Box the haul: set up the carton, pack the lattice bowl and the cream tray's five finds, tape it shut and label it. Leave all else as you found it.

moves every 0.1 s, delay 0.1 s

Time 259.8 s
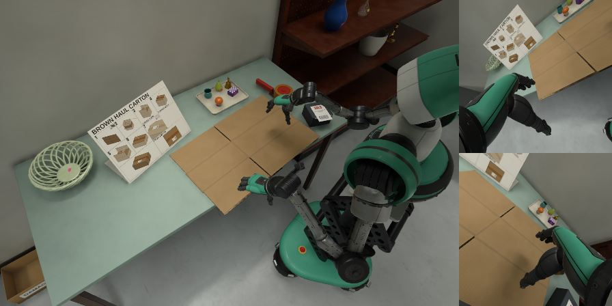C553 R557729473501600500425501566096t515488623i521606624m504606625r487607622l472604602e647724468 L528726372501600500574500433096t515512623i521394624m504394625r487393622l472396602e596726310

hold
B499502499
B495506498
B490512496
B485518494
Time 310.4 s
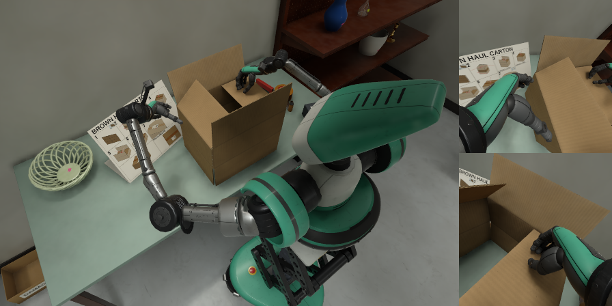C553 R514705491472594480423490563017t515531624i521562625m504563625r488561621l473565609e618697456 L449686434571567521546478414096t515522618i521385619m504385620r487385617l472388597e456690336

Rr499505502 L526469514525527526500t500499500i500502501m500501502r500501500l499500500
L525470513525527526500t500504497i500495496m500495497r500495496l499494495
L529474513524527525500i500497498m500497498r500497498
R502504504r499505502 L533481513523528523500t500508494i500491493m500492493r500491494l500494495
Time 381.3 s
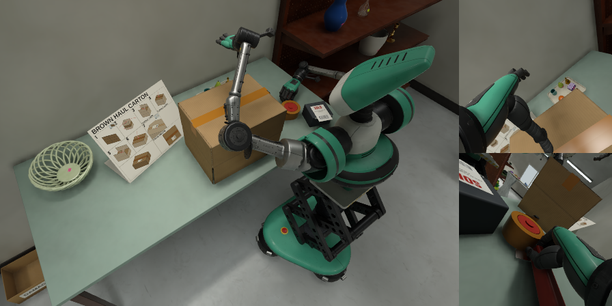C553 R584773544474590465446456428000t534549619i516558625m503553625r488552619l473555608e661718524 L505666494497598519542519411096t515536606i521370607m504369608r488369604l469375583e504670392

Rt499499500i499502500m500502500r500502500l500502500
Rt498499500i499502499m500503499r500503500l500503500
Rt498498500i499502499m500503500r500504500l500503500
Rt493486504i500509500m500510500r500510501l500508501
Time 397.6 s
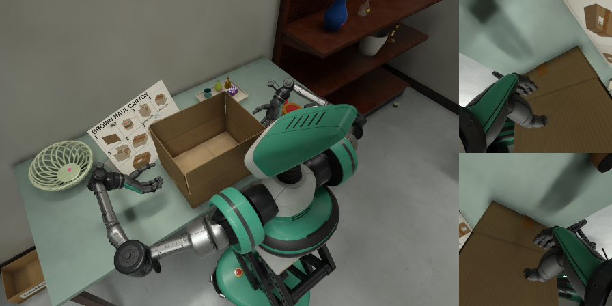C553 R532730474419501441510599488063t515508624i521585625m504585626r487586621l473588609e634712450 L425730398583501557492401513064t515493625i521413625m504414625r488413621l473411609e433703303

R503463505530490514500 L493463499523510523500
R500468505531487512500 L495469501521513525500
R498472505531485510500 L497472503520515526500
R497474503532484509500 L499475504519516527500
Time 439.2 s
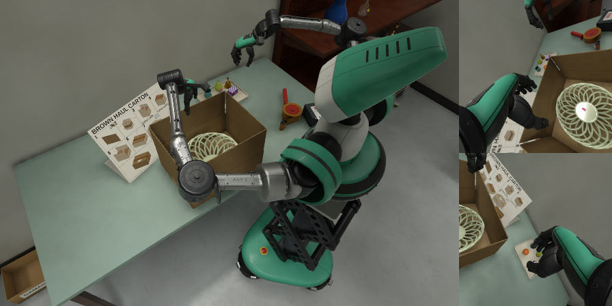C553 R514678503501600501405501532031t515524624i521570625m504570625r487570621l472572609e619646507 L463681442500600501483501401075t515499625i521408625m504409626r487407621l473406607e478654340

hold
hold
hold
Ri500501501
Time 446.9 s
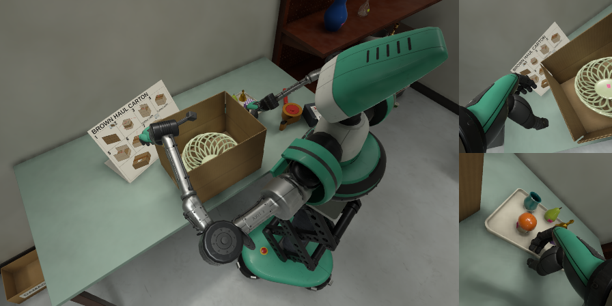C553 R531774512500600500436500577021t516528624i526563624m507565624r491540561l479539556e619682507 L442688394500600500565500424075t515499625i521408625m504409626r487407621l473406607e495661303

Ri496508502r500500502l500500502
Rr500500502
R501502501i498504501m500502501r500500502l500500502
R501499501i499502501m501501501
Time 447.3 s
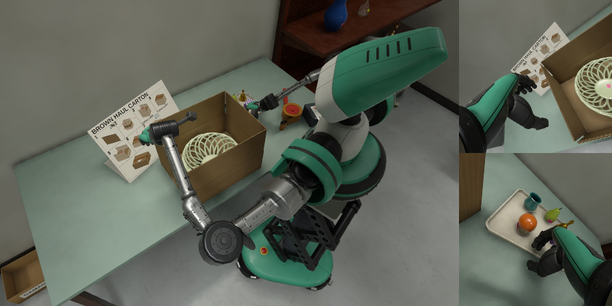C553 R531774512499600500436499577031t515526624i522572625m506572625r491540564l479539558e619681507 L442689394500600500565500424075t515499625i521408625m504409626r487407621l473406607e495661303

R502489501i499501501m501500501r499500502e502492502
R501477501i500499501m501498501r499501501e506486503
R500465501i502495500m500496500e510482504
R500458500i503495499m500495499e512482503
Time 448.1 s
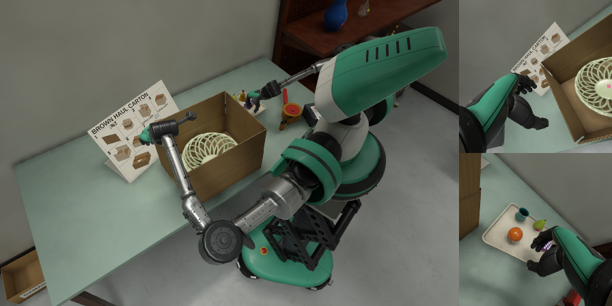C553 R531752512500600500436500577027t515526624i523568625m507568625r490540566l479539560e625672509 L442688395500600500565500424075t515499625i521408625m504409626r487407621l473406607e495661303

hold
R500500500
hold
R494501508500497500500t500495500i500504500m500505500
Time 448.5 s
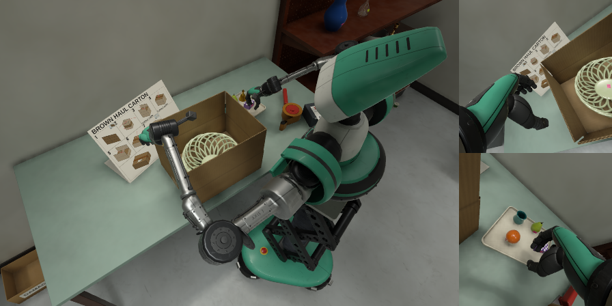C553 R531749513500600500436500577027t515526624i523568625m507568625r490540566l479539560e626671509 L442689395500600500565500424075t515499625i521408625m504409626r487407621l473406607e495661303

R483502524500493500500
R474503537500489500500t500494500i500505500m500505500
R470503542500487500500t500494500i500506500m500506500
R470503542500486501500m500504500e474498500
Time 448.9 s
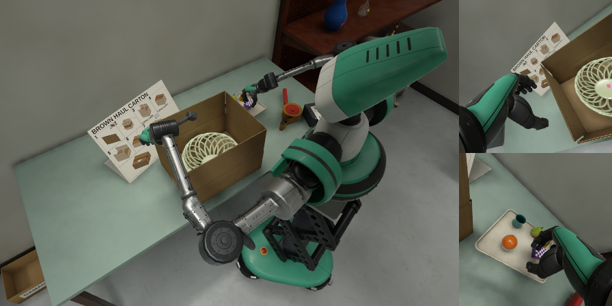C553 R525750520501600500430501572036t515521624i523572625m507572625r490540566l479539560e622671509 L442688394500600500565500424075t515499625i521408625m504409626r487407621l473406607e495661303

R470503541500486501500t500492500i500508500m500508500
R470502542501487501500t500496500i500503500m500503500
R470503542501487501500t500492500i500507500m500507500
R476502533501490501500t500493500i500507500m500507500
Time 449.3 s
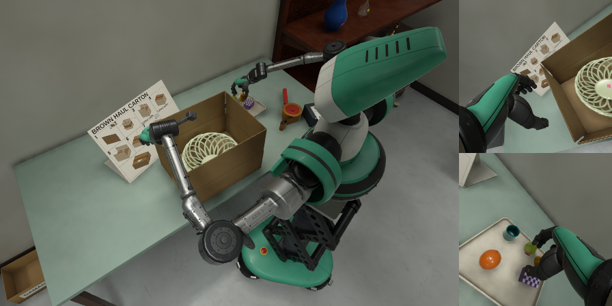C553 R513752537501600499418501557051t515514624i523580625m507580625r490540566l479539560e611671508 L442689395500600500565500424075t515499625i521408625m504409626r487407621l473406607e495661303

R487501518
R497500505501498501500
hold
hold
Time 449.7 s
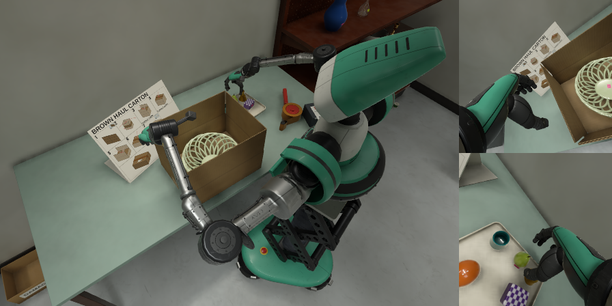C553 R507752546500600500413500549064t515507624i523586625m507587625r490540566l479539560e603674506 L441689395500600500565500424075t515499625i521408625m504409626r487407621l473406607e495661303

R499511502500509500500
R498523504500516500500
R498530502500515500500
R499528502500508500500e486510494
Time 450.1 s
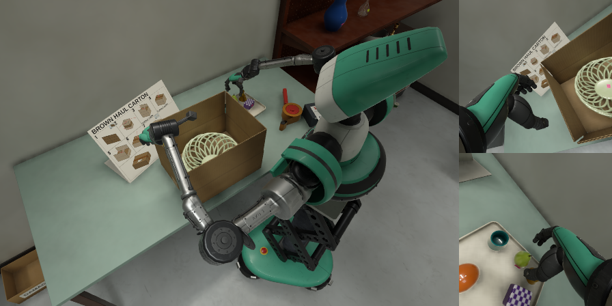C553 R507758546500600500420500560065t515507624i523587625m507587625r490540566l479539560e599677505 L442689395500600500565500424075t515499625i521408625m504409626r487407621l473406607e495661303

R500527501
R500526500t500504500i500497500m500497500
R500519499t500506500i500495500m500495500
R500509500t500506500i500495500m500495500
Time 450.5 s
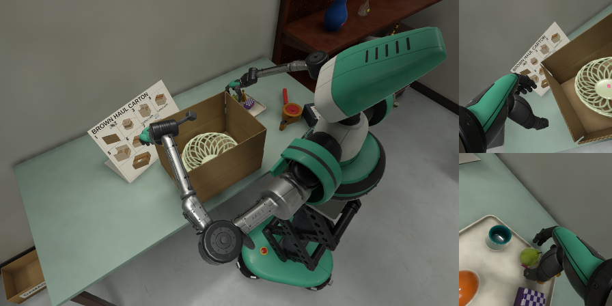C553 R507769546500600500423500563061t515509624i523585625m507585625r490540566l479539560e595681503 L442689395500600500565500424075t515499625i521408625m504409626r487407621l473406607e495661303

Rt500505500i500495500m500495500
Rt500504500i500495500m500495500
R500500500t500504500i500495500m500495500
Rt500504500i500495500m500495500
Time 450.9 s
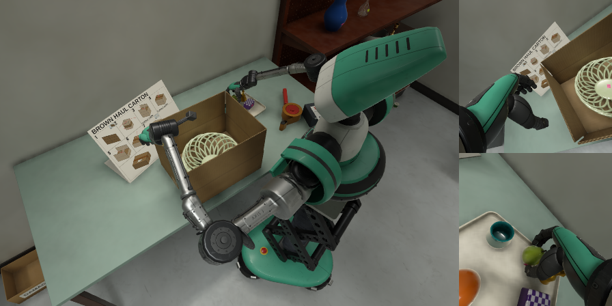C553 R507770546500600500423500563050t515515624i523579625m507579625r490540566l479539560e595682502 L442689395500600500565500424075t515499625i521408625m504409626r487407621l473406607e495661303

R500501500t500504500i500495500m500495500
Rt500499500i501500500m500495500
Rt500506499i500498499m500498499
Rt501513498i499495499m500496499r500500497l500501498
R501494500t501519497i499492499m499494498l501500497
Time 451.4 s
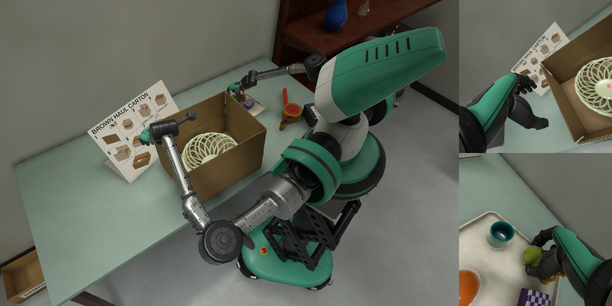C553 R506770547500600500423500563044t515516624i524575625m507575625r490540566l479539559e595682502 L442689395500600500565500424075t515499625i521408625m504409626r487407621l473406607e495661303

R500484500m499493498r500500497l501500497
R500466500t501517497i499490499m500491498r500500497l501501497
R500452500l501500497
R501444500r500500497l500500498e514471510
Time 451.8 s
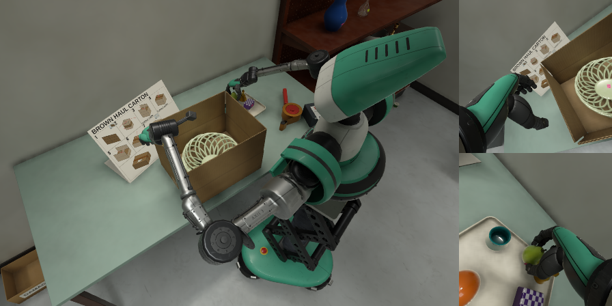C553 R506762547500600500423500564042t515518624i524575626m506575625r490540561l479540555e597679504 L442689395500600500565500424075t515499625i521408625m504409626r487407621l473406607e495661303

R501448499r500501497l500500498
R500465499
R500485500r500501498l500501498
hold
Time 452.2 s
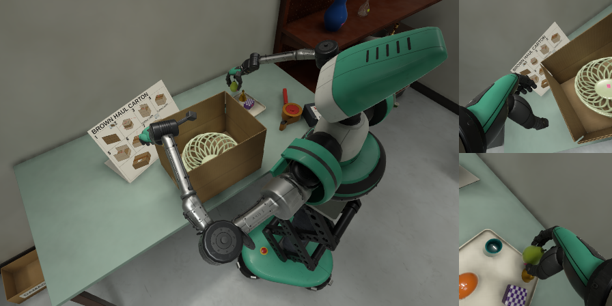C553 R507745546500600500423500564042t515518624i524575626m506575625r490541558l479540553e603669507 L442689394500600500565500424075t515499625i521408625m504409626r487407621l473406607e495661303

hold
Rr500501498l500501499
R504489491500498499500
R510472475500493498500
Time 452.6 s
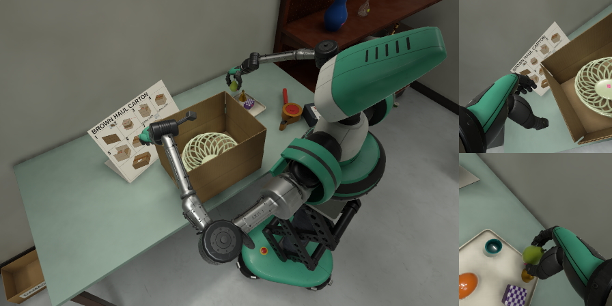C553 R507745546500600500423500563042t515518624i524575626m506575625r490542557l478541551e603669507 L442689395500600500565500424075t515499625i521408625m504409626r487407621l473406607e495661303

R515456462501489497500
R517450456501487497500e533474504
R517450455501487497500
R517451455500487496500
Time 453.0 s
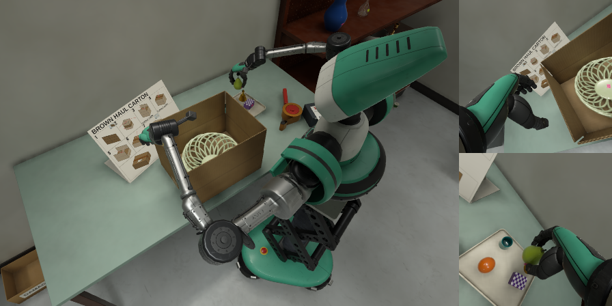C553 R512729532503600502414502552042t515518624i524575626m506575625r490542556l478541551e613662509 L442688395500600500565500424075t515499625i521408625m504409626r487407621l473406607e495661303

R517452455500487496500
R517451456500486496500
R515453455500486496500
R511457455500487496500e506483497
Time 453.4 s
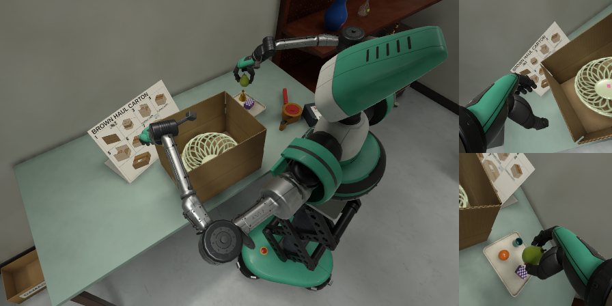C553 R519710515507600504407505536042t515518624i524575626m506575625r490542556l478541551e623655509 L442689395500600500565500424075t515499625i521408625m504409626r487407621l473406607e495660303

R502463453500488496500e495481497
R492469452500488496500
R481477451500488496500
R472485451500488496500
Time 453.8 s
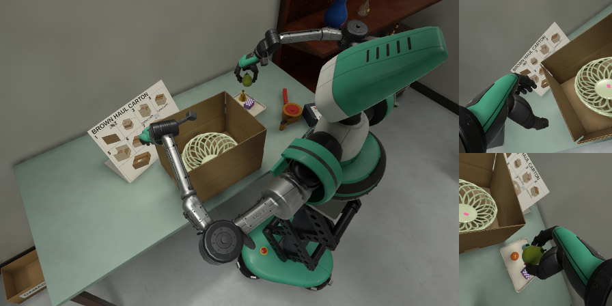C553 R519696497510599506402509520042t515518624i524575626m506575625r490542556l478541551e622649508 L442688395500600500565500424075t515499625i521408625m504409626r487407621l473406607e495661303

R464492450500488496500e452485491
R459496449500488497500
R457498449500489498500
R456498448500489498500
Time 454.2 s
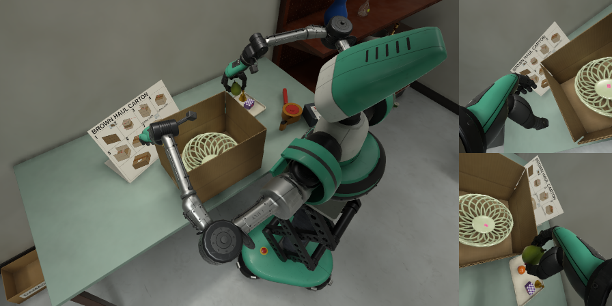C553 R502693475515599508401515502042t515518624i524575626m506575625r490542556l478541551e598643502 L442689395500600500565500424075t515499625i521408625m504409626r487407621l473406607e495661303

R457499449500490498500e447494474
R458501451500490498500
R463508457500491499500
R469519465500492499500
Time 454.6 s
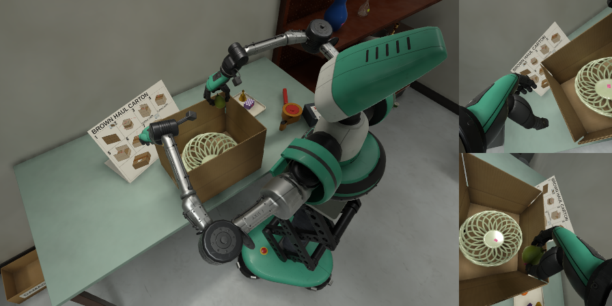C553 R488693457517598511402518490042t515518624i524575626m506575625r490542556l478541551e582641494 L442689395500600500565500424075t515499625i521408625m504409626r487407621l473406607e495661303

R478532476500495500500
R486545486500497500500e483517490
R492554494
R496559498
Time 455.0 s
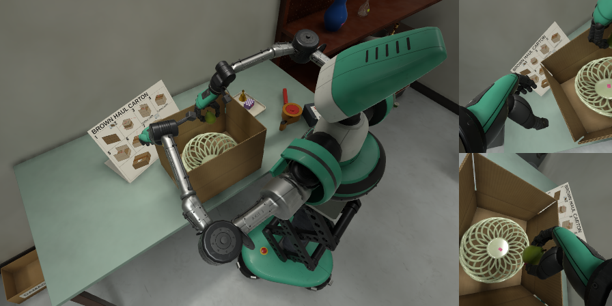C553 R479707448518598512403520483042t515518624i524575626m506575625r490542556l478541551e570647486 L442689394500600500565500424075t515499625i521408625m504409626r487407621l473406607e495661303

R497561499
R497562499e493528497
R497562499e492527494
R497561499e492528492
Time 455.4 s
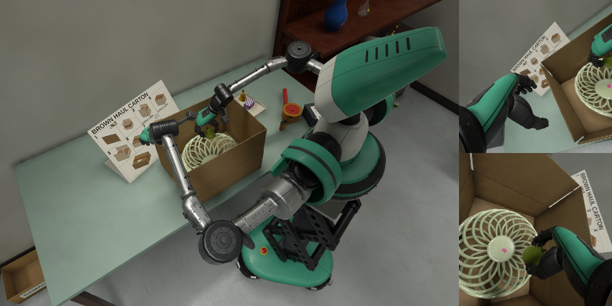C553 R478734447517598512403519483042t515518624i524575626m506575625r490542556l478541551e566660484 L442689395500600500565500424075t515499625i521408625m504409626r487407621l473406607e495661303

R498561499e491531490
R498561499e492533488
R498553499e494530488
R499539500e496522491
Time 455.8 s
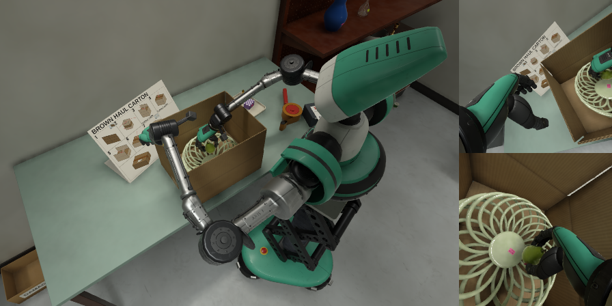C553 R477756446518598512403520483042t515518624i524575626m506575625r490542556l478541551e563670481 L442689395500600500565500424075t515499625i521408625m504409626r487407621l473406607e495661303

R500522501t500509499i500495499m500496499
Rt501500500i500499500m500499500
R500499501t500499500i500501500m500501500
R500498500t500499500i500502500m500502500
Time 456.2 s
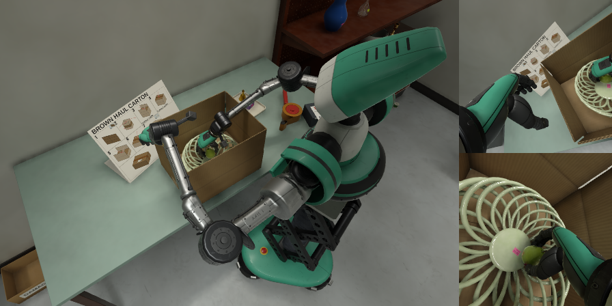C553 R477763446517598512403519483044t515516625i524575626m506575626r490542556l478541551e562676478 L442689395500600500565500424075t515499625i521408625m504409626r487407621l473406607e495661303

R500498500t500499500i500503500m500503500
R500498500t500498500i500503500m500503500
Rt500493500i500508500m500508500r500500503l500500502
Rr500499503l500499503
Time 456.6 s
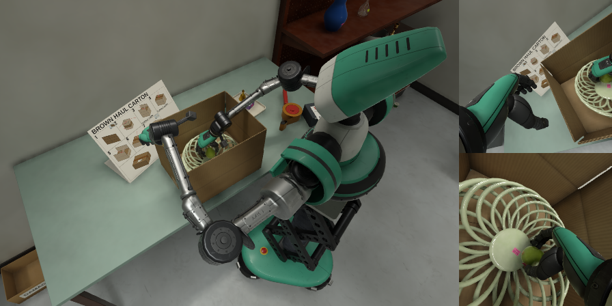C553 R477763446517598512403519483049t515514625i524579626m507579626r490542556l478541551e562676479 L442689395500600500565500424075t515499625i521408625m504409626r487407621l473406607e495661303

Rr500498507l501498506
R500499500r500499505
R500485500r500500504l500500503
R500466500r500500502l500500502
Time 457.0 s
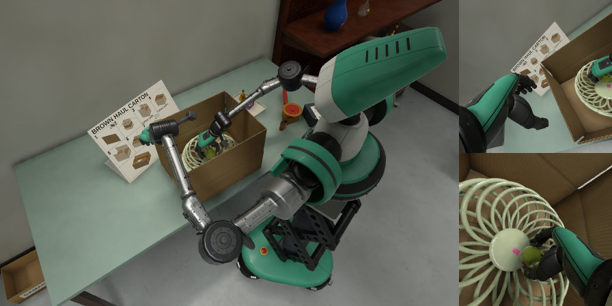C553 R477763446517598512403519483061t515509625i524585626m507585625r490540563l479539557e562676479 L442689395500600500565500424075t515499625i521408625m504409626r487407621l473406607e495661303

R501449500r500500502l500500502
R503442501r500500502e506468511
R504436502e507464510
R504432502e509464509
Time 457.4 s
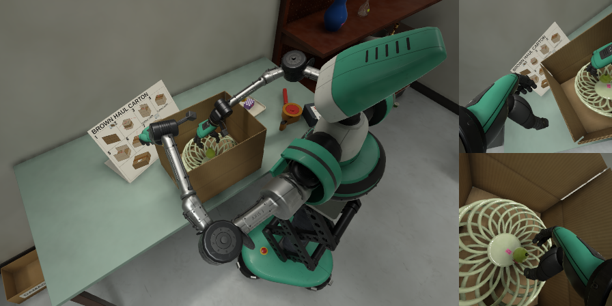C553 R477739447516598512403518483061t515509625i524585626m507585625r490540565l478539559e565663484 L442689395500600500565500424075t515499625i521408625m504409626r487407621l473406607e495661303

R504431503e509468507
R504430502e510468505
R507432505e512470505
R510437508500501499500e513472505
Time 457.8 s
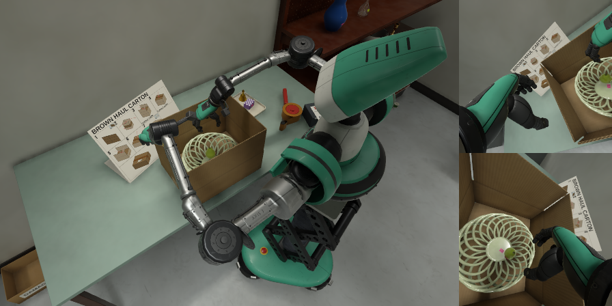C553 R479712448516598512403518483061t515509625i524585626m507585625r490541566l478539559e569650486 L442689395500600500565500424075t515499625i521408625m504409626r487407621l473406607e495661303

R516449517500503500500
R523463526500504501500
R533481537499506501500t500501500
R541492547499508502500i500499500e547498530
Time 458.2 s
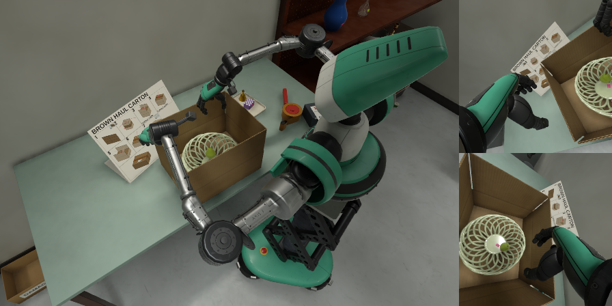C553 R486697455516598512402517487061t515509625i524585626m507585625r490541566l478539559e576644491 L442689394500600500565500424075t515499625i521408625m504409626r487407621l473406607e495660303

R545500552499510502500t500503500m500498500e556500530
R547503554499510502500t500500499i499500500m500499500e558504526
R546504554499510502500t500500499e560508522
R546505554499509502500t500499500i500499500e560511517
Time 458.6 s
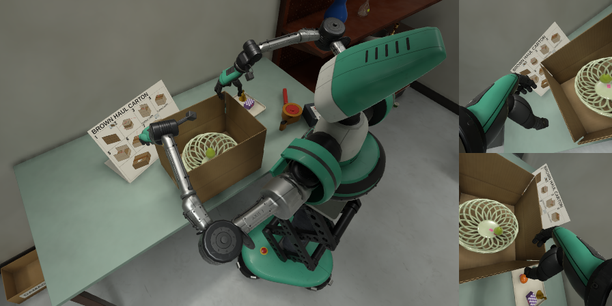C553 R505697478513599508401513501059t515510624i523584626m507584626r490541566l478539559e603645505 L442689395500600500565500424075t515499625i521408625m504409626r487407621l473406607e495661303

R543509553499509502500i500499500e555512511
R539514552500510502500t500501501
R532522550500511502500t500501500
R525529548499511502500
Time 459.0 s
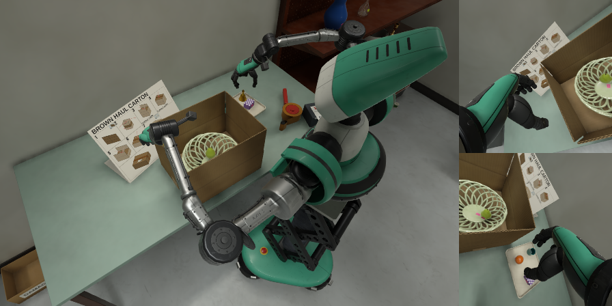C553 R521702499510599505402509515059t515510625i523583626m507584626r490541566l478539559e624651508 L442689395500600500565500424075t515499625i521408625m504409626r487407621l473406607e495661303

R517539546499511502500
R511547545499511503500
R506552543499512504500e505514501
R505555543500512504500e499515501
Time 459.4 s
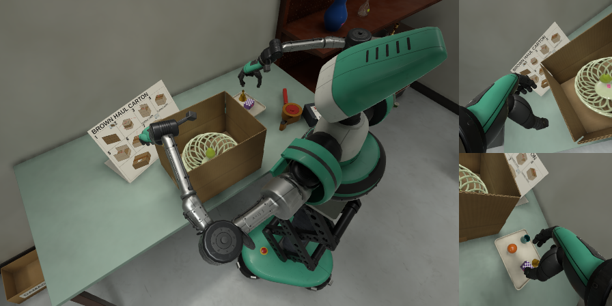C553 R526717514507600502404506528058t515510624i523583626m507584626r490541566l478539559e630657508 L442689395500600500565500424075t515499625i521408625m504409626r487407621l473406607e495661303

R504555543500512504500e496515501
R504556543500512503500
R503555542499512504500
R503556541499512504500
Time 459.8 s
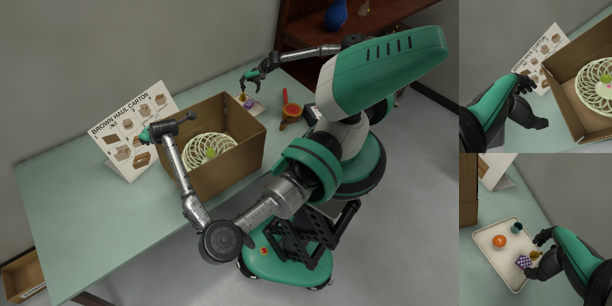C553 R528742533503600500411503545058t515510624i523583626m507584626r490541566l478539559e627665509 L442689395500600500565500424075t515499625i521408625m504409626r487407621l473406607e495660303

R502540531500509503500
R500519515
R499503503
hold
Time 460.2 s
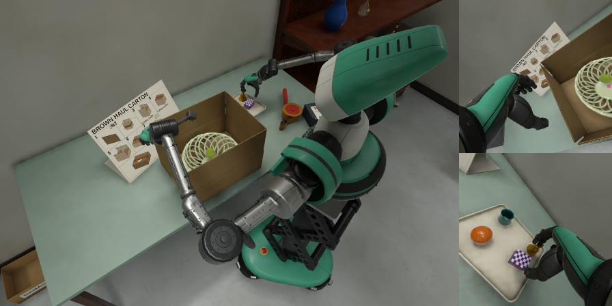C553 R528753541501600499414501552058t515510624i523583626m507584626r490541566l478539559e624669509 L442689395500600500565500424075t515499625i521408625m504409626r487407621l473406607e495660303

hold
R500514500500504501500
R500528500500506500500
R500534499500505500500
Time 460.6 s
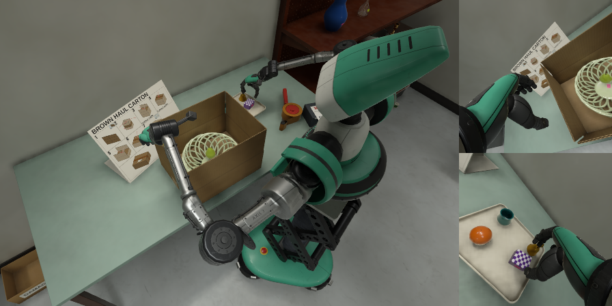C553 R529758541500600500417500555058t515510624i523583626m507584626r490541566l478539559e623672509 L442689394500600500565500424075t515499625i521408625m504409626r487407621l473406607e495660303

R499527499e490510500
R500525500e490508500
R501523500t500503500i500498500m500497500
R500515500500501500500t500505500i500496500m500495500
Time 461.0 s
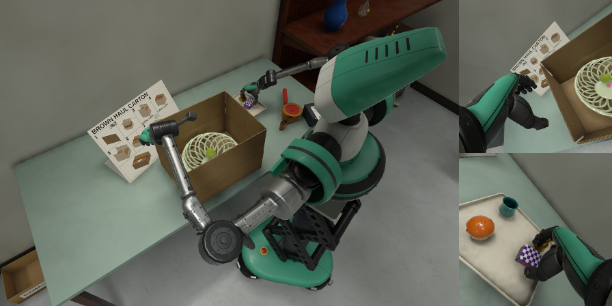C553 R529768541500600500418500557057t515511624i523583626m507583626r490541566l478539559e619676508 L442689395500600500565500424075t515499625i521408625m504409626r487407621l473406607e495661303

Rt500505500i500496500m500495500
R500501500t500505500i500495500m500495500
R500500500t500504500i500495500m500495500
Rt500504500i500495500m500495500
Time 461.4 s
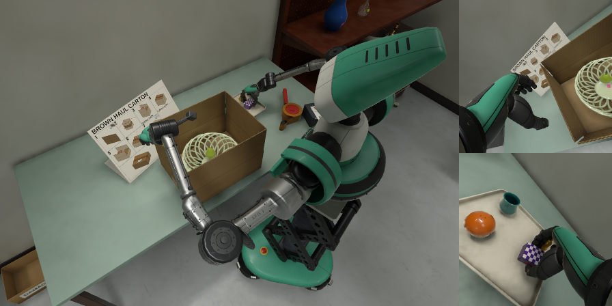C553 R529770541500600500418500557046t515516624i523578626m506577626r490541566l478539559e618677508 L442689395500600500565500424075t515499625i521408625m504409626r487407621l473406607e495661303

R500500500t500504500i500495500m500494500
R500501500t500504500i500494500m500494500
Rt500499500i500494500m500500499
Rt500503499i500498499m500498499
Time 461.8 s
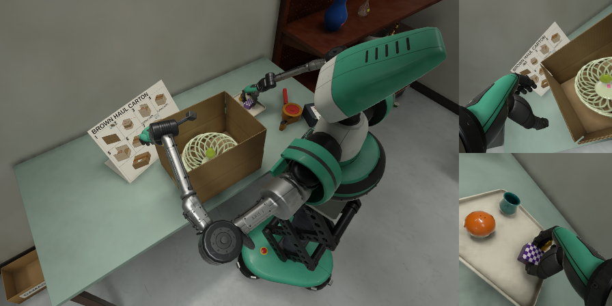C553 R528771541500600500418500557039t515518625i523572626m507572626r490541566l478539559e618677508 L442689395500600500565500424075t515499625i521408625m504409626r487407621l473406607e495661303

Rt500511498i500497498m500495498r500500498l501500499
R501501500t501518497i500494498m500492498r500500497l501500497
R500500500t501519497i499492499m499491498
R500493500t501517497r500500497l500500497
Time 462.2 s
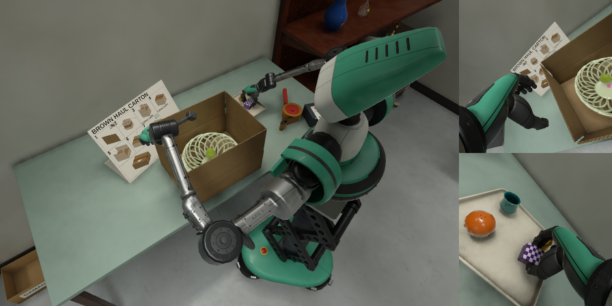C553 R529771541500600500418500557037t515519624i524572625m507572625r490540563l479539557e618677508 L442689395500600500565500424075t515499625i521408625m504409626r487407621l473406607e495661303

R500484500r500500497
R500467500m500491497l500500498
R500453500r500500497l501501498
R500445500
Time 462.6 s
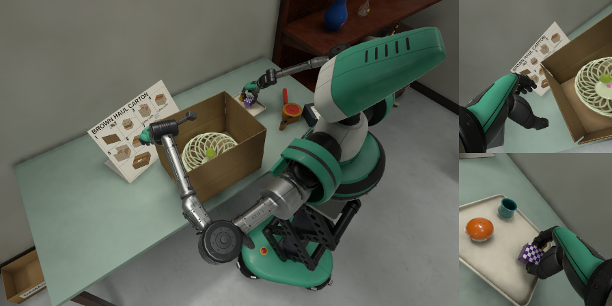C553 R528762541500600500418500558037t515520624i523572626m506572625r490540560l479540555e620674509 L442689395500600500565500424075t515499625i521408625m504409626r487407621l473406607e495661303

R501448499r500501497l500501498e514478501
R501465499
hold
Rr499501499l500501499
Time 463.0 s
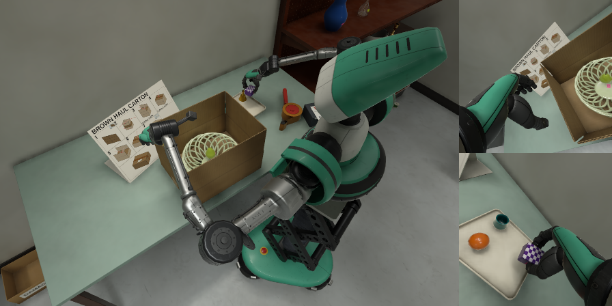C553 R529745541500600500418500558037t515520624i523572626m506572625r491541557l479541552e626666509 L442689394500600500565500424075t515499625i521408625m504409626r487407621l473406607e495661303

R499500501
hold
R499488491500495499500r500501499l500500499
R498469475500486498500
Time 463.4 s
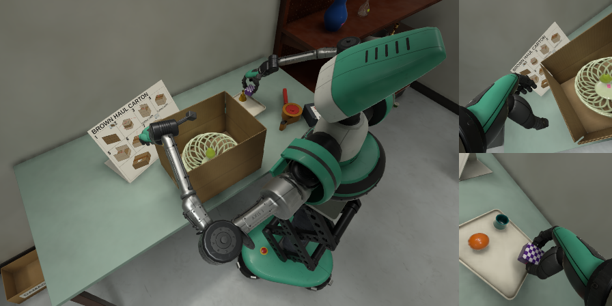C553 R528745541500600500418500557037t515520624i523572626m506572625r490542557l478542552e626666509 L442689395500600500565500424075t515499625i521408625m504409626r487407621l473406607e495661303

R496452463500480497500
R496446458500477496500
R496446457500476496500
R496446458499476496500e502483499
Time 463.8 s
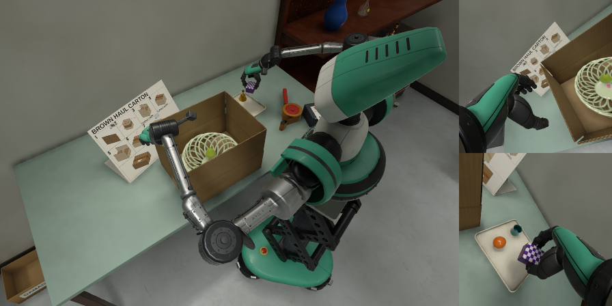C553 R527728527504600501406504534037t515520624i523572626m506572625r490543556l478542551e630662509 L442689395500600500565500424075t515499625i521408625m504409626r487407621l473406607e495661303

R496447458499476496500e497483500
R494447457499477496500e493483499
R492453455499477496500e485485500
R488458453499478496500e478485500
